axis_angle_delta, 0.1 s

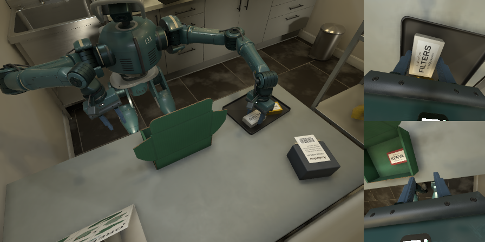R 454 -205 982, 17 17 -97, -2 -98 -18, 41. L 587 351 832, 0 0 -100, -100 -8 0, 55. Base. Camera 999 -190 1542, -59 26 -76, 46 89 -5

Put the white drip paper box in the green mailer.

right position: 0.0 0.0 0.0
left position: -0.2 -0.3 3.9; rotation: -0.34 -0.81 -0.48 0.1; gripper: 5.3
